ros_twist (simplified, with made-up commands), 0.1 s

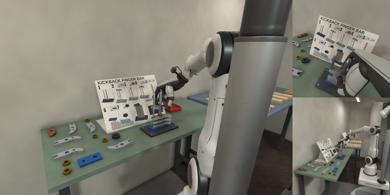R 496 -146 128, -5 32 -94, 100 1 -5, 15, tips 25 41 154, 25 90 156, 9 64 89, -14 61 80, -31 59 73. Base. Camera -156 380 451, 79 -53 -30, -55 -84 2

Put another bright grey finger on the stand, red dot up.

twist: {linear: {x: 0.003, y: -0.002, z: -0.101}, angular: {x: 0.00, y: 0.00, z: 0.00}}
gripper: {position: 0.000}
thumb: {thumb_x: 0.000, thumb_y: 0.000, thumb_z: 0.000}
index: {index_x: 0.000, index_y: 0.000, index_z: 0.000}
middle: {middle_x: 0.000, middle_y: 0.000, middle_z: 0.000}
ring: {ring_x: 0.000, ring_y: 0.000, ring_z: 0.000}
little: {little_x: 0.000, little_y: 0.000, little_z: 0.000}
cmd_vel: {linear: {x: 0.000, y: 0.000}, angular: {z: 0.00}}
